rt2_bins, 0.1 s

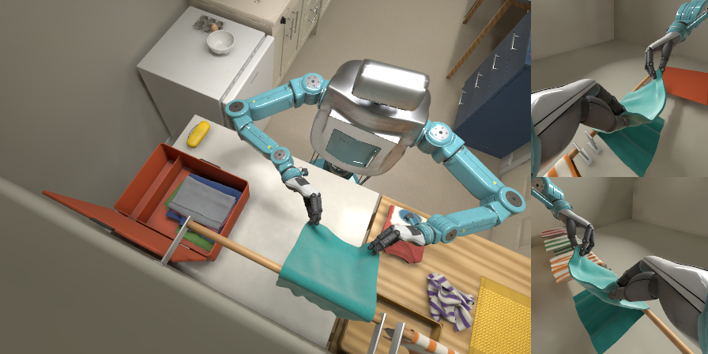R 573 -29 412, 73 53 -43, 9 55 83, 0, tips 20 45 125, 21 59 126, 5 49 125. L 568 164 412, 76 -49 -43, -12 54 -83, 0, tips 16 -39 125, 22 -50 126, 3 -49 124. Base. Camera 863 -54 1278, -37 -18 -91, -46 89 2

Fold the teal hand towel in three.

0 123 126 132 129 138 127 255 128 128 128 128 128 128 128 128 128 123 128 132 126 139 129 255 128 128 128 128 128 128 128 128 128 128 128 128
